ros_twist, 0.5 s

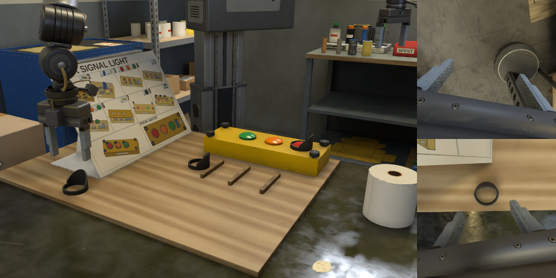R 417 -677 109, 0 0 -100, 71 70 0, 78. L 321 462 284, 0 0 -100, 0 -100 0, 110. Base. Camera 1330 -777 458, -84 42 -34, 45 89 0

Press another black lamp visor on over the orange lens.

right_twist: {linear: {x: -0.001, y: 0.003, z: -0.125}, angular: {x: 0.00, y: 0.00, z: 0.08}}
right_gripper: {position: 0.078}
left_twist: {linear: {x: 0.000, y: 0.000, z: 0.000}, angular: {x: 0.00, y: 0.00, z: 0.00}}
left_gripper: {position: 0.110}
cmd_vel: {linear: {x: 0.000, y: 0.000}, angular: {z: 0.000}}
